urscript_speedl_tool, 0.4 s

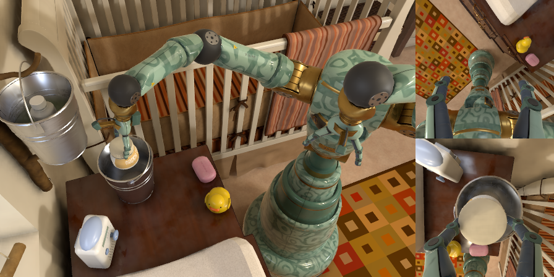R -211 647 477, -22 97 -11, -47 -1 88, 52, tips 0 -34 97, 0 29 97. L 236 504 357, 0 100 0, -89 0 46, 83, tips 0 50 96, 0 -49 97. Camera 868, 0 79 61, 100 0 0

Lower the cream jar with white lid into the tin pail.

speedl(in_tool([-0.040, 0.014, 0.167, 0.02, -0.02, 0.04]), a=5) # right
rq_move(142) # right
set_thumb([0.000, 0.000, 0.000]) # right
set_index([0.000, 0.000, 0.000]) # right
speedl(in_tool([-0.001, 0.001, 0.000, 0.00, 0.00, 0.00]), a=5) # left
rq_move(0) # left
set_thumb([0.000, 0.000, 0.000]) # left
set_index([0.000, 0.000, 0.000]) # left
